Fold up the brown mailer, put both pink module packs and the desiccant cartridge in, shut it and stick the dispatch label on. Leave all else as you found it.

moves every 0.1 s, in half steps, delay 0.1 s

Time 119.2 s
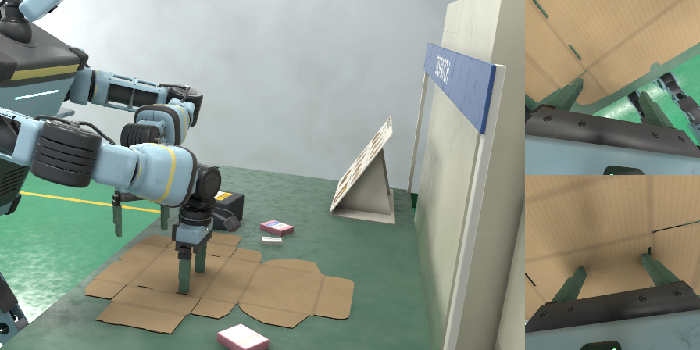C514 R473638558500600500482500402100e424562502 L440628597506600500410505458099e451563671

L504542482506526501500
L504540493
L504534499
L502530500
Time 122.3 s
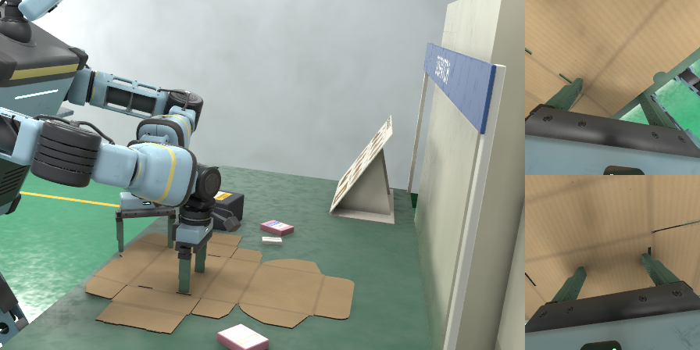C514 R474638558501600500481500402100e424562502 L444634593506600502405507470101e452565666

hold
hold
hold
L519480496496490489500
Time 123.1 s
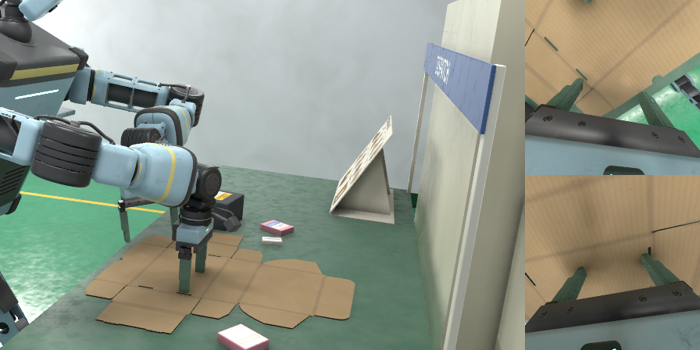C514 R474638558500600500481500402099e424562502 L447625594520598499414518451100e452560669

L529476510484436489500e497500514
L541492500488454498500e498504510
L550504494494474501500e500506502
L555512491499490506500e500504498
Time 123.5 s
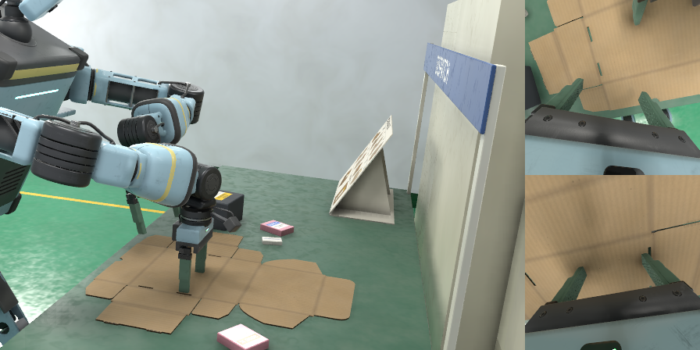C514 R474638558501600500481500402099e424562502 L454620595528596500442517420099e452561670

L555520491500498508500e501504494
L549530490502500511500
L542538492502500511500
L530540494
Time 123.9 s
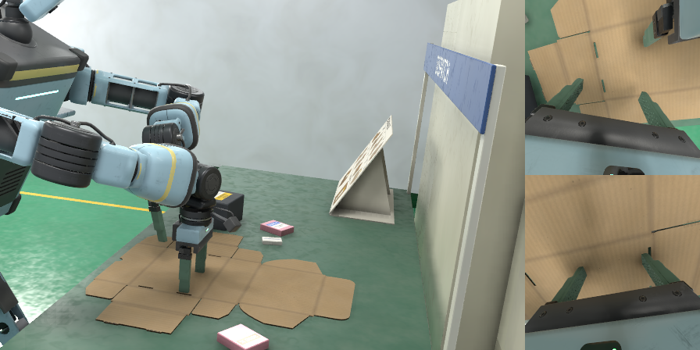C514 R474638558501600500481500402099e424562502 L465625593522598501443514419099e452563668

L515540497
L506526499
L504506499
L498484500
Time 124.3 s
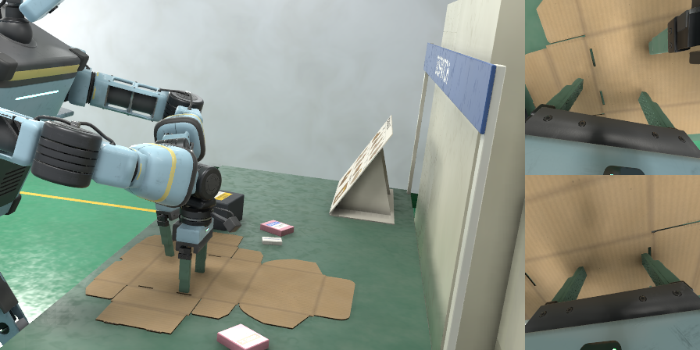C514 R474638558501600500481500402099e424562502 L467631593520598501443513419099e452566668

L489464502
L474454505499500494500
L458454508498500489500e502472513
L447456512498500489500
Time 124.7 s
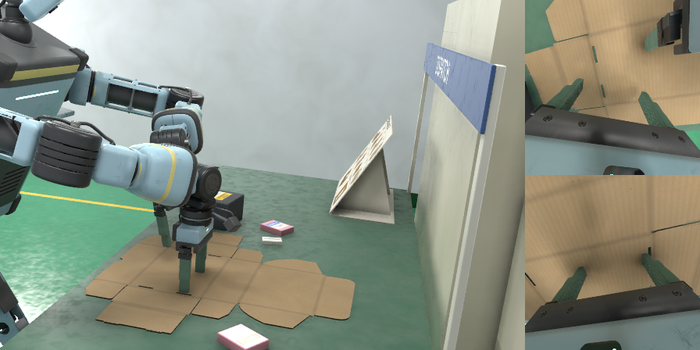C514 R474638558501600500481500402099e424562502 L463623594524597500443514419099e452561670

L446460515497498493460
L447472530491486502460
L451480549486472509460
L454490566481460512460
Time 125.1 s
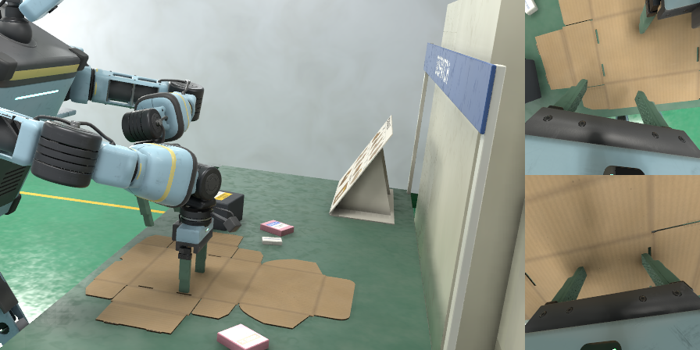C514 R474638558501600500481500402099e424562502 L450615599527596497450511414071e450560678

L455500572476456516460
L465528562479464514460e455520591
L478554549486474509464
L492562527495486505500
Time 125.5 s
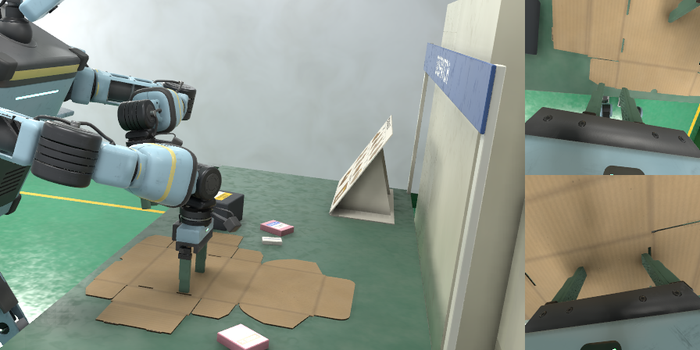C514 R474638558501600500481500402099e424562502 L441618613520597489476493403014e441565697

L502556511
L505536503
L504514501
hold
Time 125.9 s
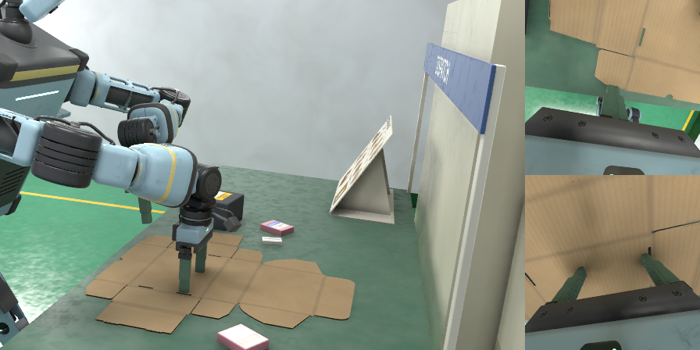C514 R474638558501600500481500402099e424562502 L440627616519597488480492402000e439569698

hold
hold
R496524499 L499498485507520497540
R494518499 L492496470514544493540
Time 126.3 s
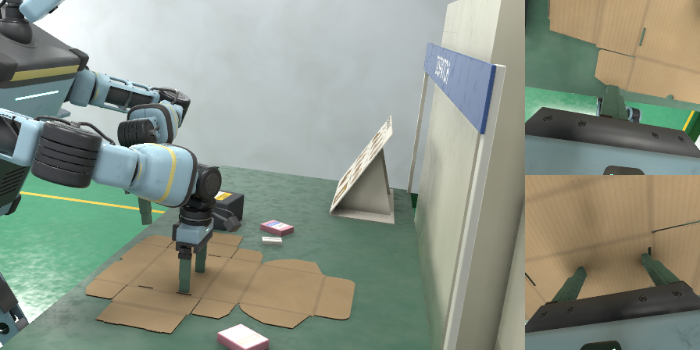C514 R474638558501600500481500402099e424562502 L440627615519597489474494404000e440569697

R485516501 L484494456520560490540e541486431
R473516503 L479490451523570486540e542482415
R462516507 L478490449526576485540e539478408
R458516508 L476494448525574487540e533478407
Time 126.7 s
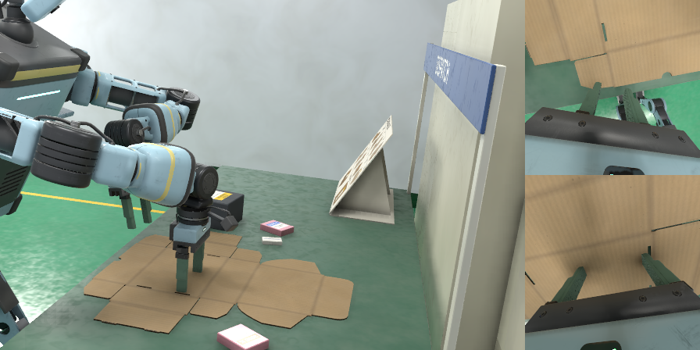C514 R471638558501600500481500402100e423561500 L436625605524597494431513429054e449565679

R458516508 L479502453523566488540e526484413
R462516507 L483516462518556489531e515494427
R475520503 L490532478511536494500
R487522502 L496540491505516497500
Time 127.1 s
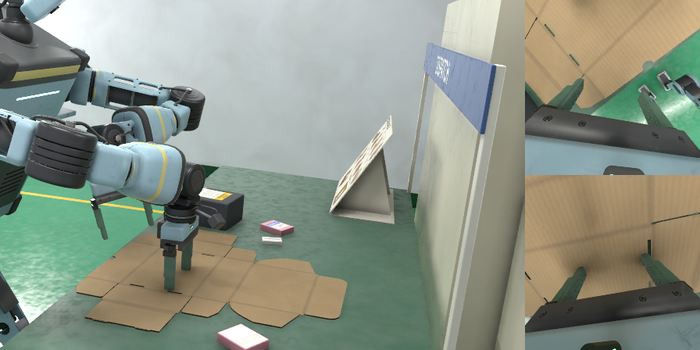C514 R466638559502600500482500402100e423561498 L432628596530595497410527465100e452564664

R491528502 L498544498
R491532502 L500540500
L502524500
L502510500
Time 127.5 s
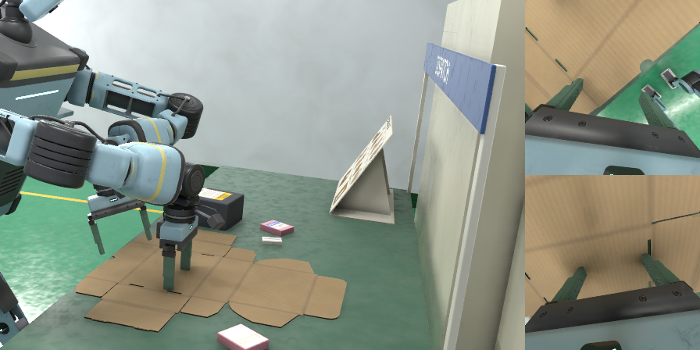C514 R466638559501600500482500402100e423561498 L432636596531595497410528467100e451569663

hold
hold
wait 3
L502498500
hold
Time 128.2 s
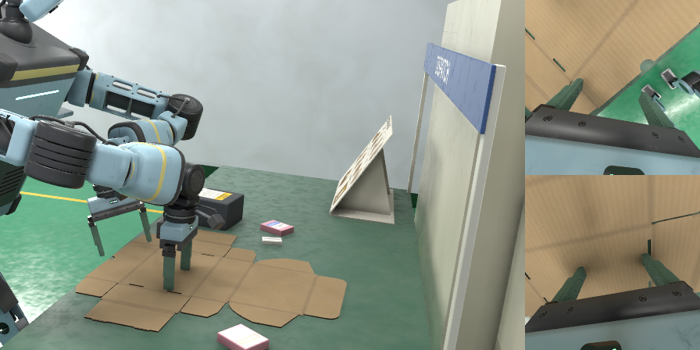C514 R466638559501600500482500402100e423561498 L432636596530595497410528467100e452569664

L502500500
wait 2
R496516501
R502500500
R519490496
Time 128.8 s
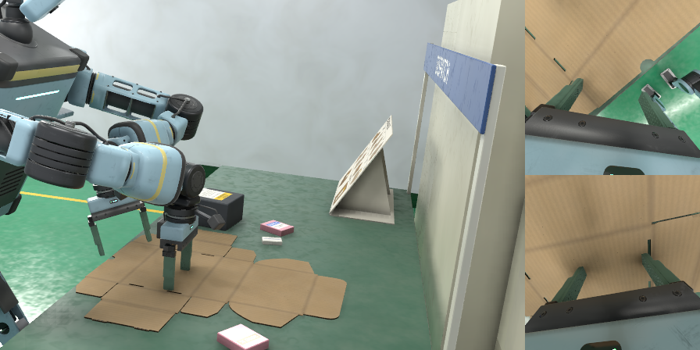C514 R466638559500600500482500402100e423561498 L432636596530595497410528467100e452569664

R538486492
R540494492
R532510492
R517520495
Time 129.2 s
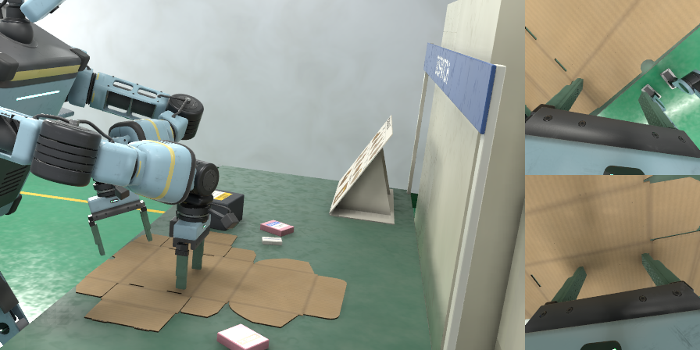C514 R473637557500600500482500402100e424562502 L432636596530595497410528467100e452568664

R504524499
R489520502e498502498
R477520503
R464520507
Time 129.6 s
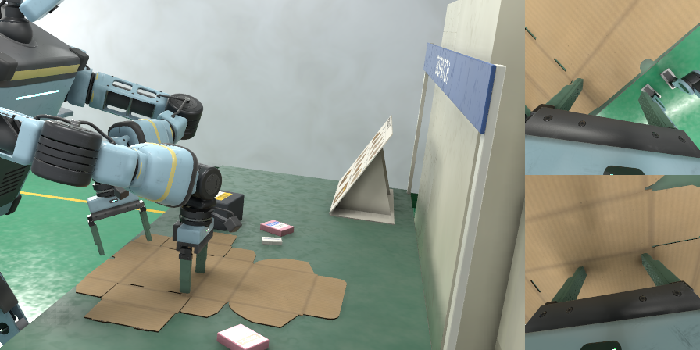C514 R473638557501600500482500402100e424561502 L432636596530595497410528467100e452569664

R455520509
R455520509
R458520508
R468520506
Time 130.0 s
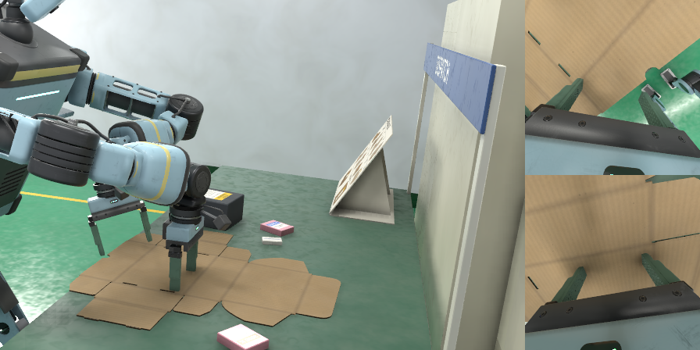C514 R467638559502600500482500402100e423561499 L432636596530595497410528467100e452569664

hold
R487520502
R492522500
R492526500
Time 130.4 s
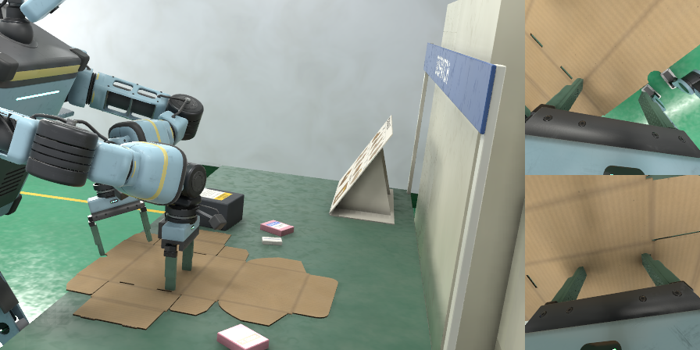C514 R466638559501600500482500402100e423561499 L432636596530595497410528467100e452569664

R492530500
R492532500
hold
hold
R494532501 L514502501500504500500
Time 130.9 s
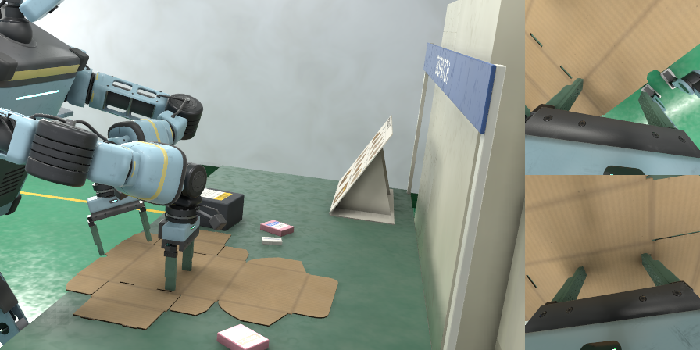C514 R466638559501600500482500402100e423561499 L432636596530595497410528467100e452569664

R496532499 L526500501500506500500
L527498499
L519496498
L515484497500500500500
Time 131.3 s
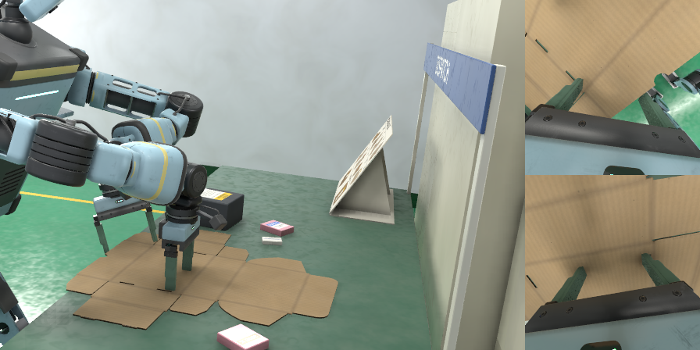C514 R466638559501600500482500402100e423561499 L435636596530595496409527470101e452567666

L515472497e505472503
L519466498498494500500
L523466499496488499500
L524464503492472498500
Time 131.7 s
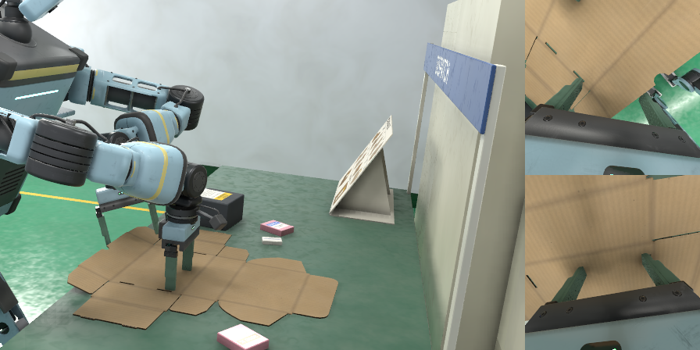C514 R466638559501600500481500402100e423561499 L436629597529596496409526468102e452562667

L525464507488454500500
L529464508485440501500
L535466507484434501500
L545480501486444499500e497498514
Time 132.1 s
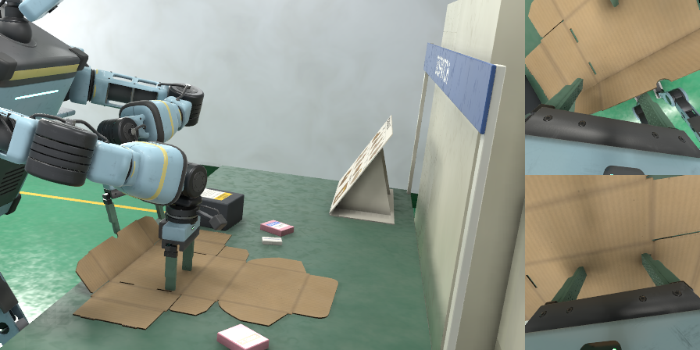C514 R466638559501600500481500402100e423561499 L441621599528596498428520434100e451562671

L552496494490460500500e499498506
L560510488495478503500
L562520486500490508500
L560530488502496511500
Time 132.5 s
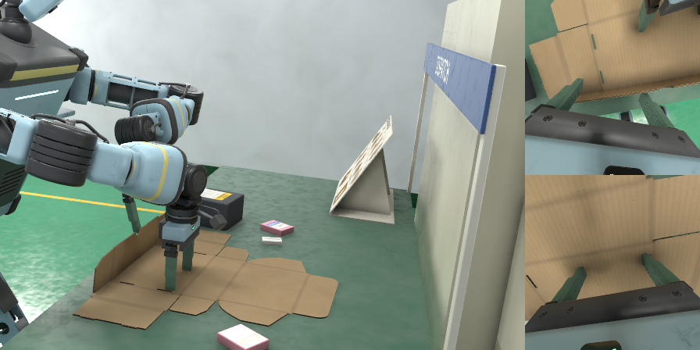C514 R466638559501600500481500402100e423561499 L451622597525597499440514421100e451562672

L551538490504498509500
L536544493503498505500
L519546498
L510538502
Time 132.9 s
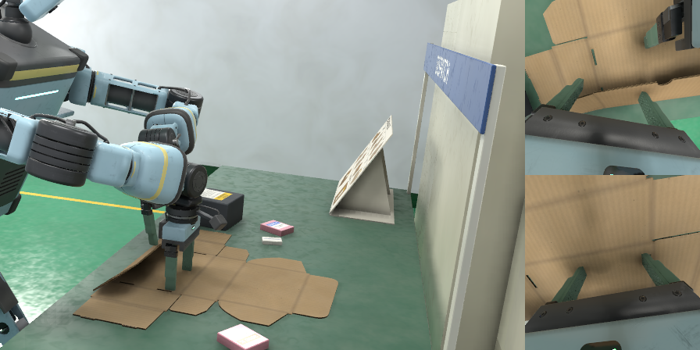C514 R466638559501600500481500402100e423561499 L458627595520598498440511421099e451565672

L505532503
L502514502
L493494505507498497500
L478474508506500493500e505478495
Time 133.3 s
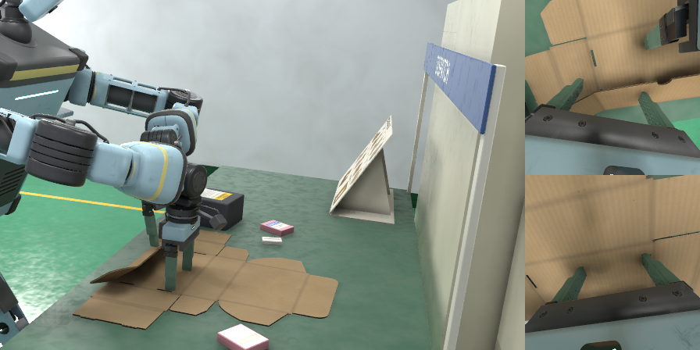C514 R466638559501600500481500402100e423561499 L458627595520598498440511421100e451565672

L463460511504500489500
L452460513500498488500
L451464512498498489500
L459468510
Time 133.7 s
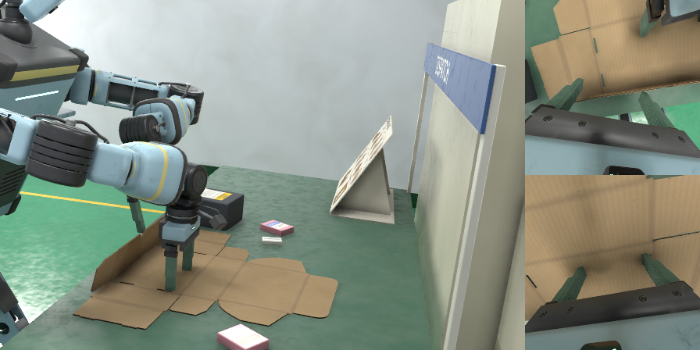C514 R466638559501600500481500402100e423561499 L448618598528596498441515420100e451561673

L470474506
L485486503
hold
hold
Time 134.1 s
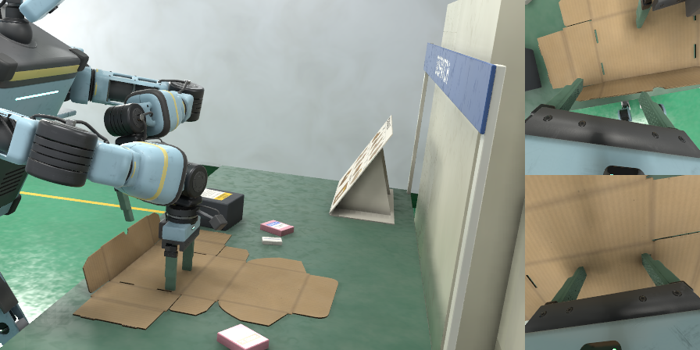C514 R466638559501600500481500402100e423561499 L443614599529596498442516420100e452559672

hold
hold
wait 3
R498518500
R498502500
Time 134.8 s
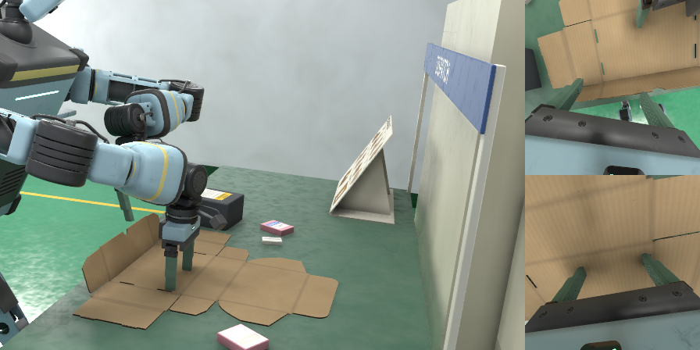C514 R466638559500600500481500402100e423561499 L443615599528596498442516420100e452559672

R500484500
R500470500
R498476500
hold
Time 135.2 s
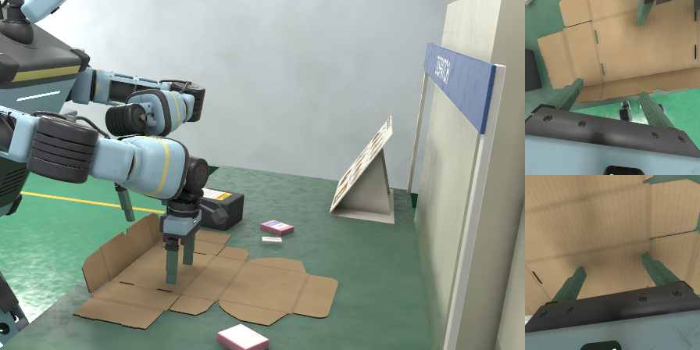C514 R466633559500600500482500402100e423559498 L443614599528596498442516420100e452559672

L500504500
hold
hold
hold
R500502502
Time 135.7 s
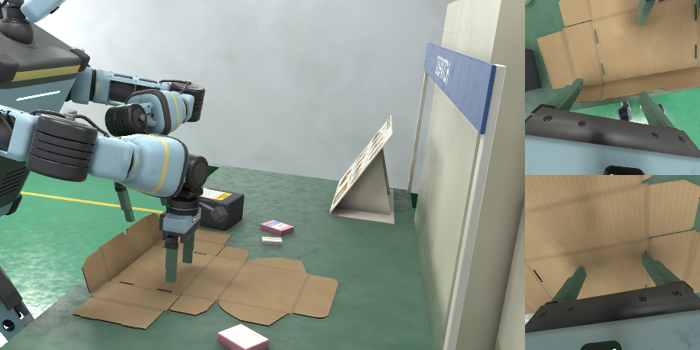C514 R466633559500600500482500402100e423558498 L443615599528596498442516420100e452559672

hold
hold
hold
B496503498
B487509493
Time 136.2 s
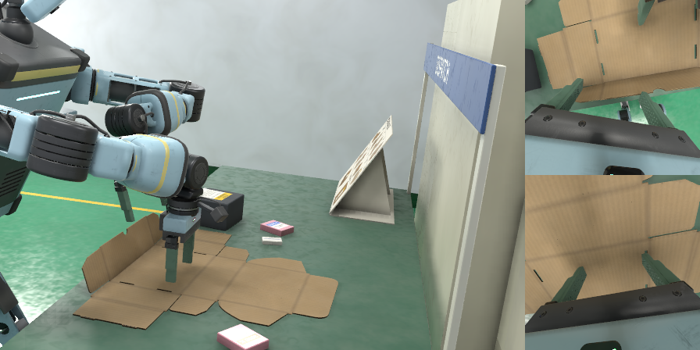C514 R466634559500600500482500402100e422559499 L443615599528596498442516420100e451559673

B478515488
B476517487
B483512490
R502504498
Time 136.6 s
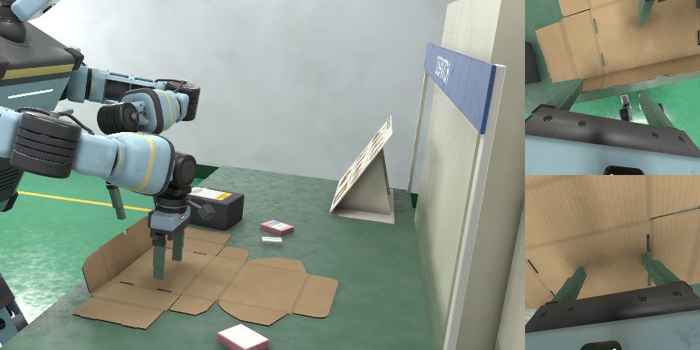C514 R457633563500600500478500402100e412559504 L435614604528596497439516422100e446559677

hold
hold
hold
hold
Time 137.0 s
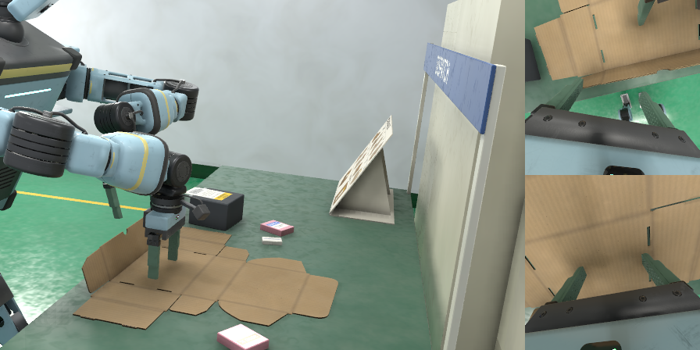C514 R458634562500600500478500402100e412559503 L436615603528596498439516423100e447559676

hold
hold
R518506491 L497500514495488505460
R531512486 L491498533488474508460
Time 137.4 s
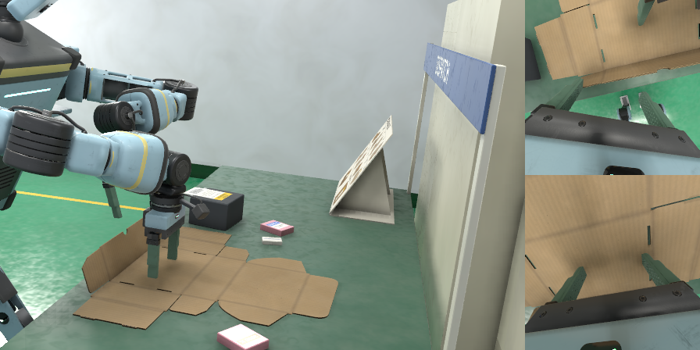C514 R458634562500600500478500402100e412559504 L436615603528596497439515422100e446560678

R531520490500502500500 L487498553479458512460
R520528494 L485502562474450515460
R509532496 L486526556479456514460
R502530498 L492552541485470511460
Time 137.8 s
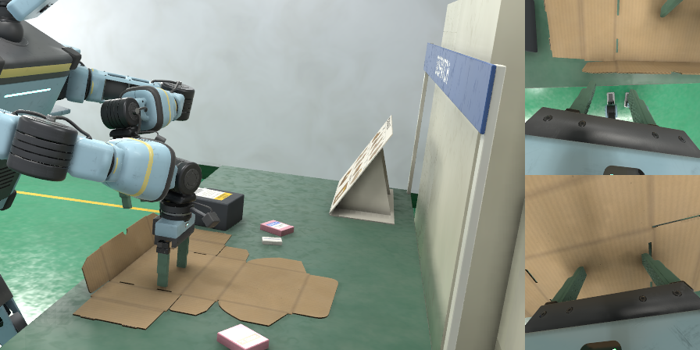C514 R463638560500600500477500403100e412562506 L433615615521597490466497406043e439564697

R502532498 L501562525493484507464
L506556511e487522516
L505534503
hold
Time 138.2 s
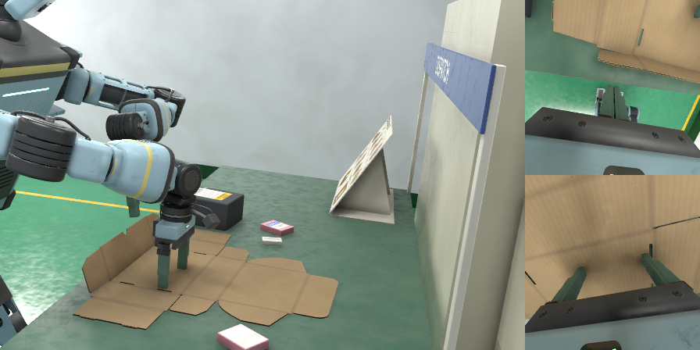C514 R463638560500600500477500403100e413562506 L432627620518597487477491403000e435569702

L506502499
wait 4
L504500499
L506500499
L506500499
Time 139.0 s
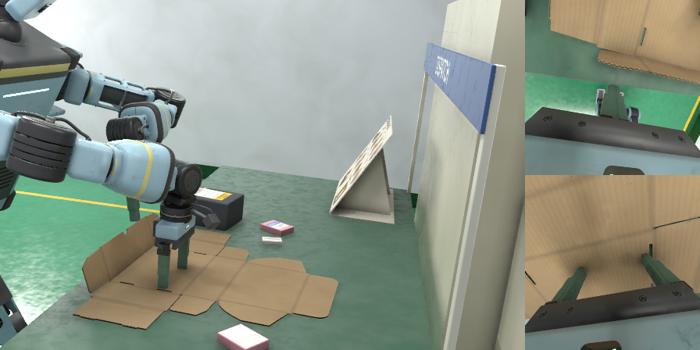C514 R463638560500600500477500403100e413562506 L432627620518597487476491403000e435570702

hold
L504500499
hold
L509502498
L529502496
L555500493
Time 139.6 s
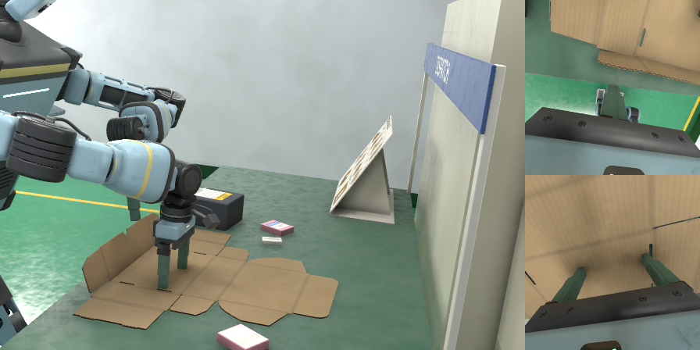C514 R463638560500600500477500403100e413562506 L433627619518597487476491403000e435569702

L569494492494500507500
L574488487487502512500
L569482473480502516500
L556482454478502520500e509492487
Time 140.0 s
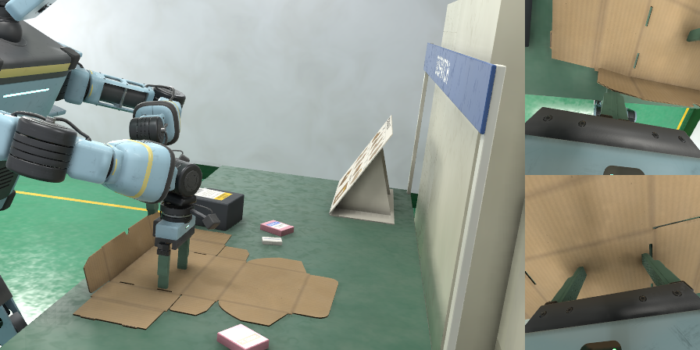C514 R463638560500600500477500403100e413562506 L447625617512597481476484404000e435567703

L536484434482504519500
L515490426488504518500
L497498436495502515500
L487502454500500512500
